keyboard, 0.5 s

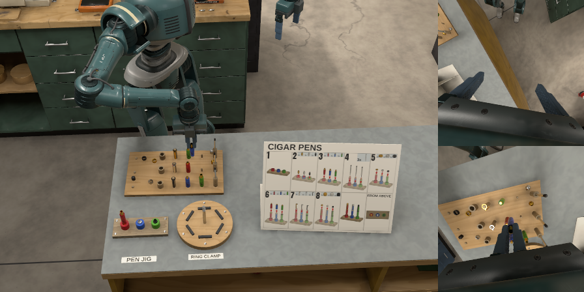R -112 1307 1210, 0 100 0, 100 0 2, 9. L 225 1066 1539, 0 100 0, 58 0 81, 110. Base. Camera 1441, -1 74 68, 100 1 0

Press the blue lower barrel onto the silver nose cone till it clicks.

R> a62 r9 s97 q1 x9
